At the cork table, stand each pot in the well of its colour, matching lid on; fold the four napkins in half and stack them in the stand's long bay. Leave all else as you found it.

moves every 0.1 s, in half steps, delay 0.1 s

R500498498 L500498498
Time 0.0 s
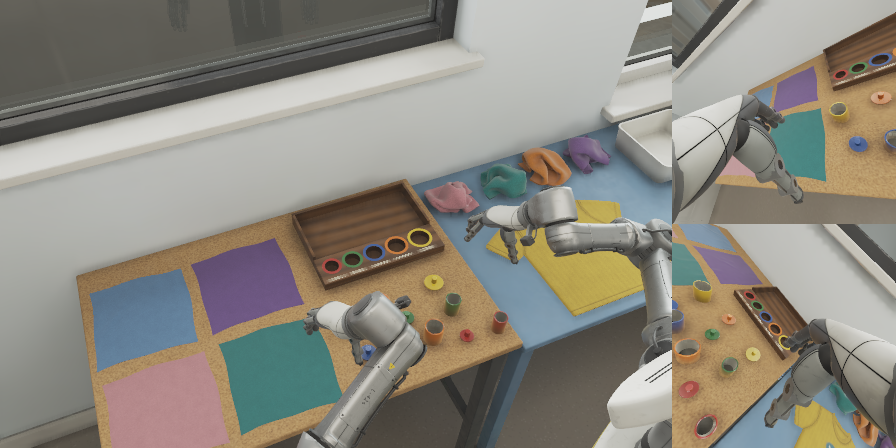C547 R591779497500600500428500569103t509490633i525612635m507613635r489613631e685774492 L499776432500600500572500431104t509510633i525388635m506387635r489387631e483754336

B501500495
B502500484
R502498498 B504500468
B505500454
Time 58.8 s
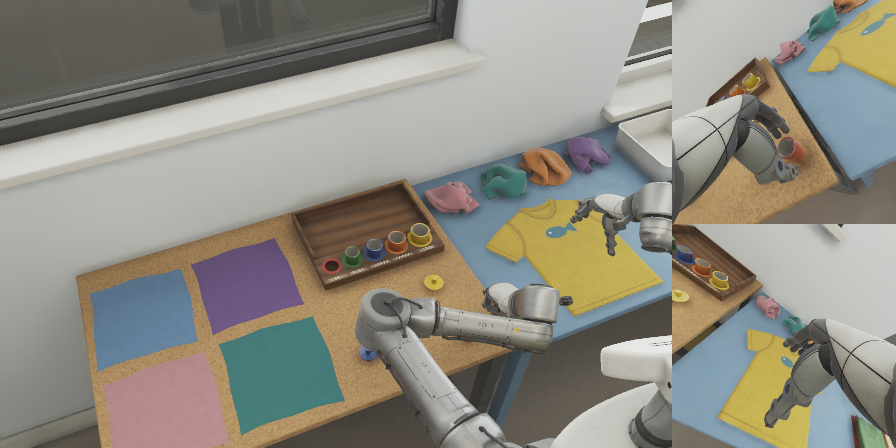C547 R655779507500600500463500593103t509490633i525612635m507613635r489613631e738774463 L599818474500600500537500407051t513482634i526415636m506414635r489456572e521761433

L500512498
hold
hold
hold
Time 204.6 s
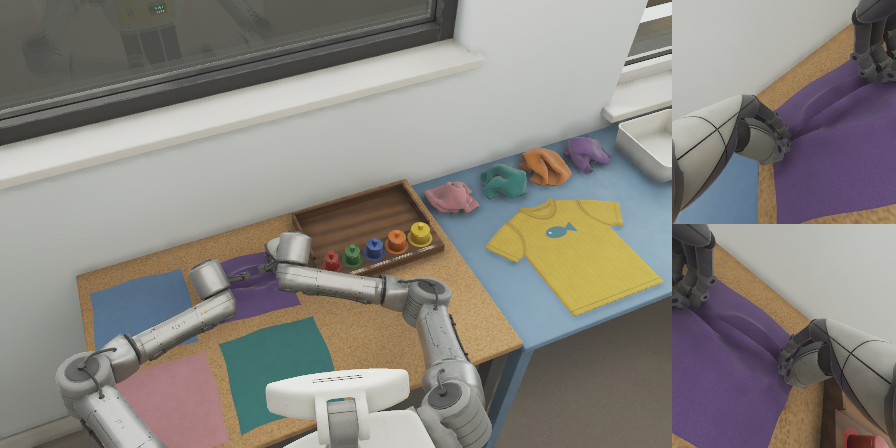C547 R457827519500600500459500591000t520559628i525570634m506560634r489563632e551797469 L417827501500600500540500408000t520444629i525429634m506436633r489435631e375772404

Rt500509495 Lt500488494
Rt500509495 Lt500488494
Rt500509495 Lt500488494
Rt500509495 Lt500488493
Rt500509495 Lt500488493
Rt500509495 Lt500488493
R500508496t500509495 Lt500488494
R502506496t500509495 L500506496t500488494
R502504496t500509495 L500504496t500488494
R500498496t500509495 L502498496t500488494
R500492496t500509495 L502492496t500488494
R500486498t500509495 L500486496t500488494m500504499
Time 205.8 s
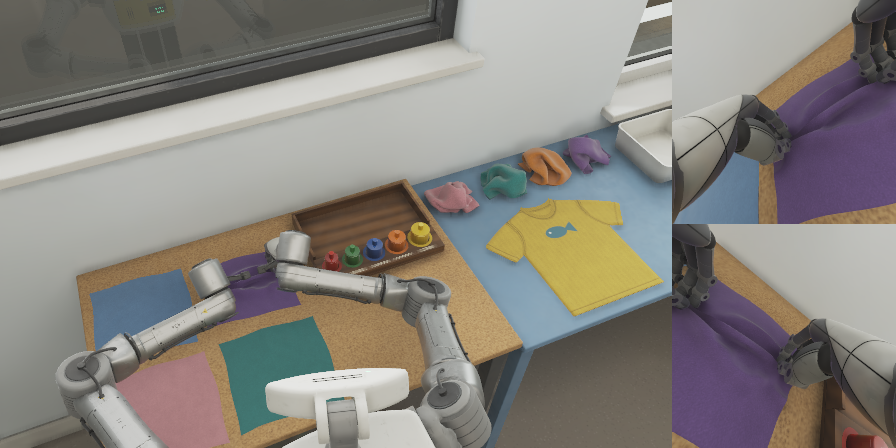C547 R457827519500600499459501591000t521559628i525569635m506559634r489563632e551797469 L417827501501600500540499408000t520443629i525430634m506437633r489435631e375771404

R502480498500502500500t500510495 L500480498498498502500t500488494
R502480496t500510495 L502480498t500488493i499513496
R500482498t500510495i498487496m500496498 L502482498500500500500t500487493m499504498
R500482498t500510495r500499500 L500484498t500487493
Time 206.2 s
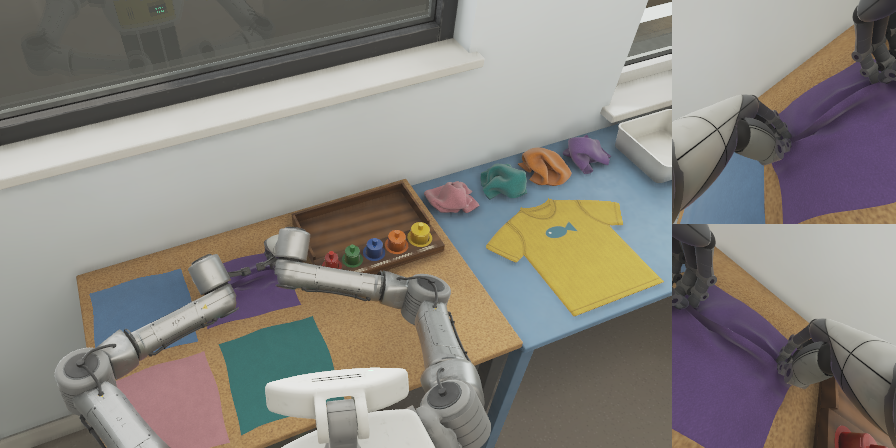C547 R458824519500600499459501591000t520559628i525569635m506559634r489563632e551796470 L417824501500600499541499409000t520443629i525430634m507437634r489435631e375769405

R500480498t500510495 L500482498t500487493
R500482498t500511495 L500482498t500487493
R500484498t500511494 L502484498t500487494
R500488498t500511494m500495498 L502488498t500487494
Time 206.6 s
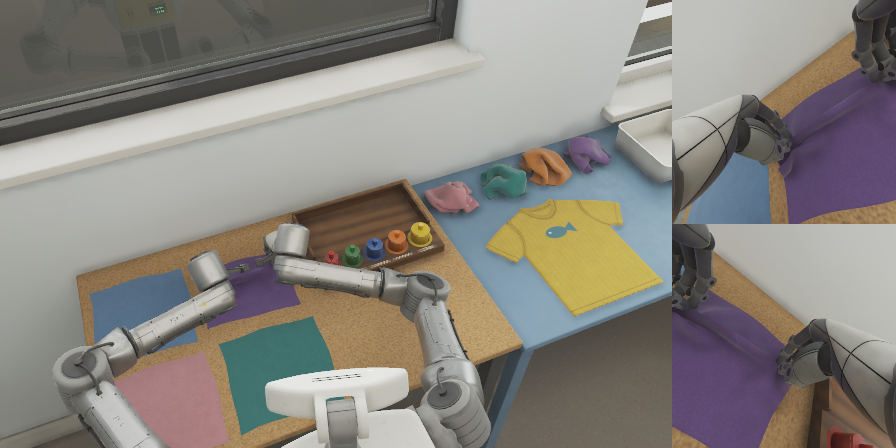C547 R457820519500600499459501591000t520559629i525569635m506559634r489562632e550794471 L417820501500600499541499409000t520443629i525430634m506437633r489435631e375768405

R502492498t500511494 L500490498t500488493
Rt500511494 Lt500487493i498514496m500504499r500501500
Rt500511494i499486495 Lt500487493
R500498498t500511494 Lt500487493
Rt500511494 Lt500487493
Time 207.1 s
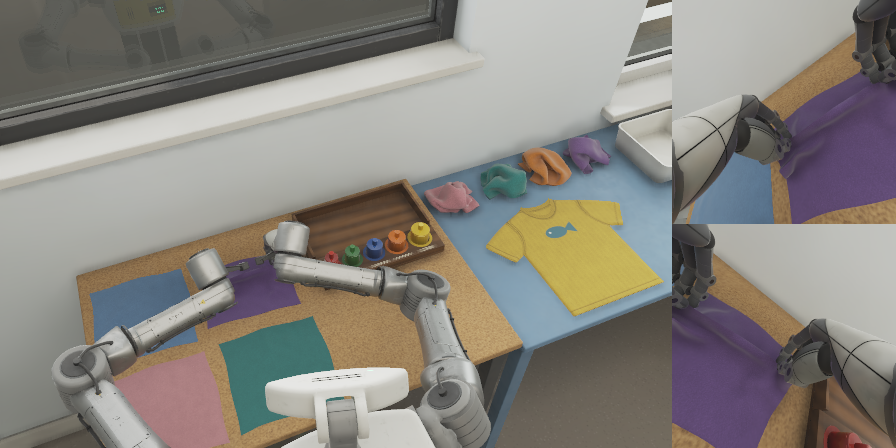C547 R457819519500600499459501591000t520559629i525569635m506559634r489562632e550793471 L417819501500600499541499409000t520443630i525430635m506438634r489436631e375767405

Rt500511494 Lt500487493
R500494498t500511494 L502496498t500486493
R500490498t500511494 L502490498t500486493
R502484498t500511494 L502484500t500486493
R502480500t500511494 L500480500t501486493
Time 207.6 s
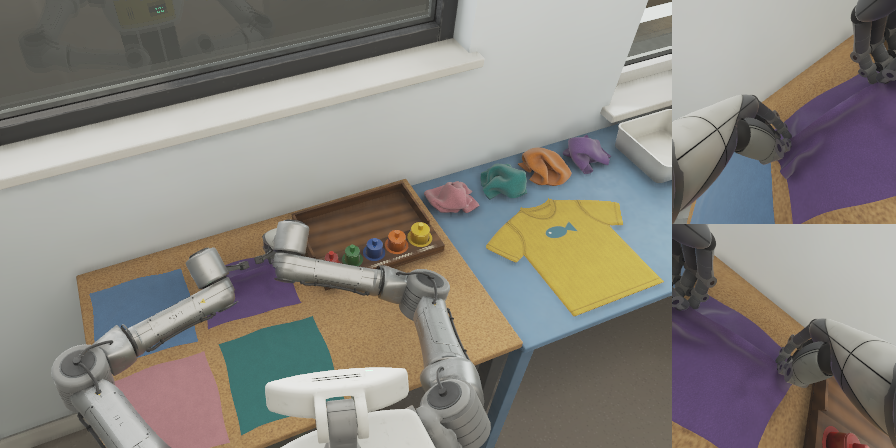C547 R457818519500600499459501591000t520559629i525569635m506559634r489562632e550792471 L417818501500600499541499409000t520443630i525430635m506438634r489436631e375766405

R500476500502500500500t500511494 L500476498t501486493i499514496m500504499
R500474498t500511494 L500474498t501486492m500504498r500501500
R502474498t500511494 L502474498t501486492i498515495
R502474498t500511494 L502474500t501486493m500502499e504480506
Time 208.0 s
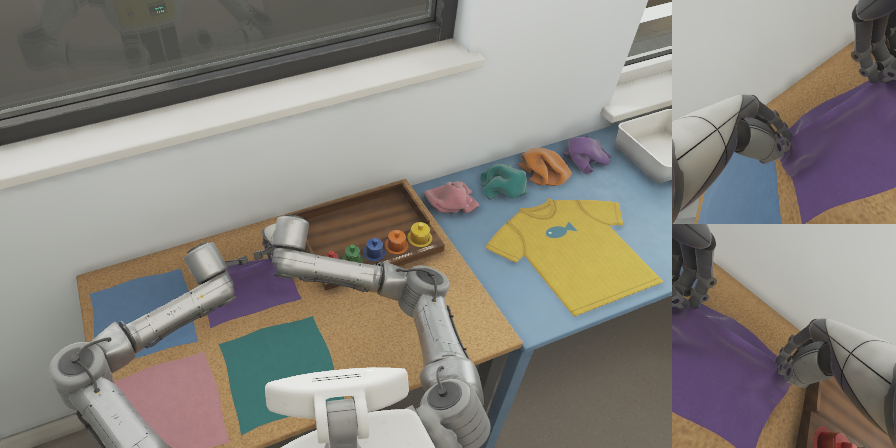C547 R457813519500600500459500591000t520559629i525569635m506559634r489562632e549790472 L417813501500600499541499409000t520442629i525430635m506441632r489436631e374764405

R500474498t500511494 L502476500502500502500t500486493e504484506
R500476498t500511494 L500478498t500486493
R500482498t500511494 L500482498t500487493
R500490498502500500500t500511494 L500488498t500487493i498516495r500501500
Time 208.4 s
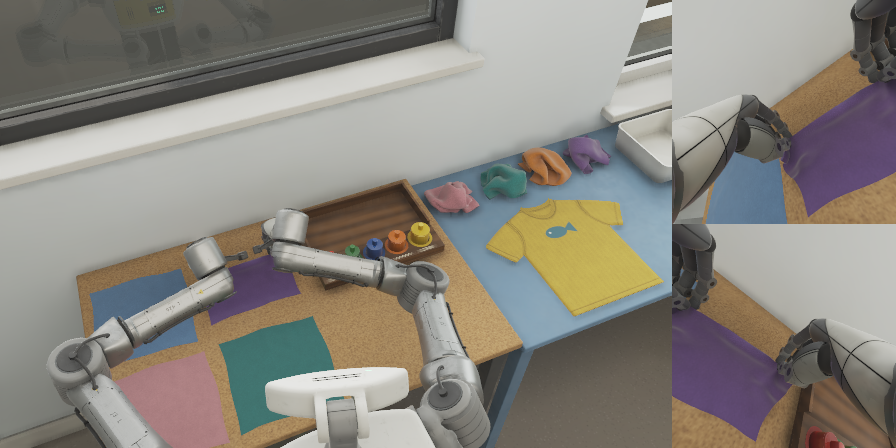C547 R457808519500600500459500591000t520559629i525569635m506559634r489562632e549787473 L417808501499600500541500409000t520442630i525429635m506442632r489437631e374761405

Rt500511494 Lt500487493
Rt500511494 Lt501486493
R502498498t500511494 L502498498t501486493
Rt500511494 Lt501486493
Rt500511494 Lt501486493m500502500
Rt500511494 Lt501486493
Rt500511494 Lt501486492
Rt500511494 Lt501486492i498517495r500501500
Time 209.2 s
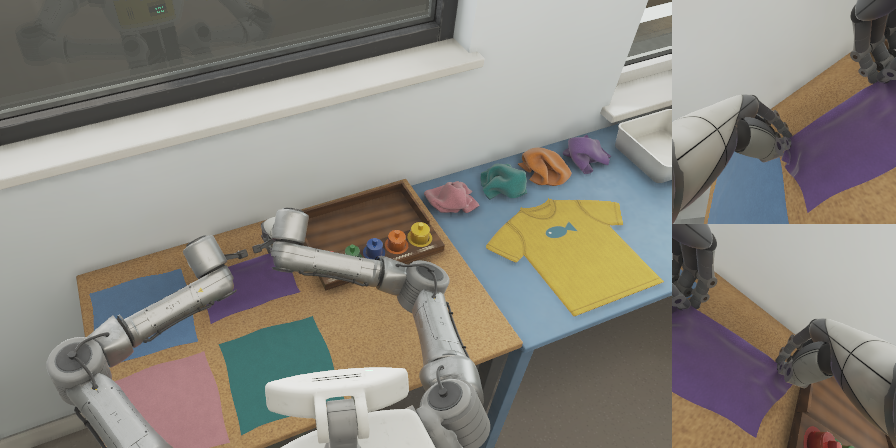C547 R457807519500600500459500591000t520559629i525569635m506559634r489562632e549787473 L417808501499600500541500409000t520441630i525429635m506443633r489438631e375760405

R500496498t500511494 L500496498t501486492m500502499
R500492498t500511494 L500492498t501486492
R502486498t500511494 L500486498t501485492
R502480498t500511494 L500480498t501485492
R502474498t500511494 L500474498t501485492
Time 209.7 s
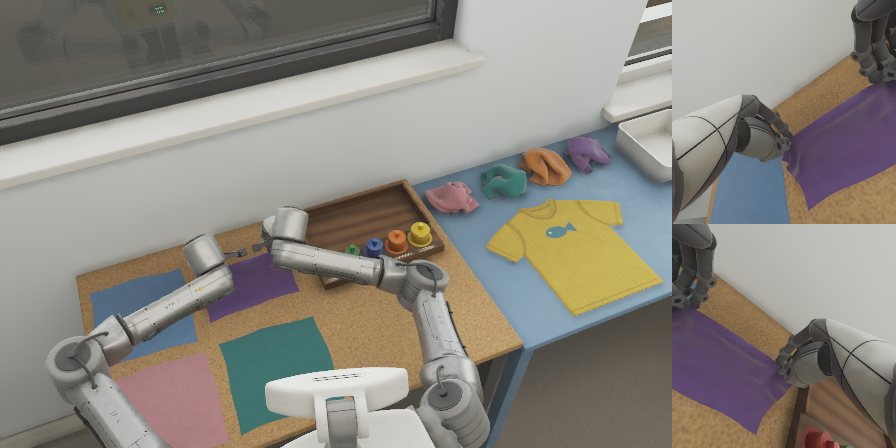C547 R457806519500600500459500591000t520559629i525569635m506559634r489562632e548786473 L417806501499600500541500409000t520442630i526429636m506444632r489439631e375759405

R500468498t500511494 L500468498500500498500t501485492
R500464498t500511494 L500462500t501485492
R500462498t500511494e494472506 L500460500t501485492
R500462502t500511494 L498462502t501485492
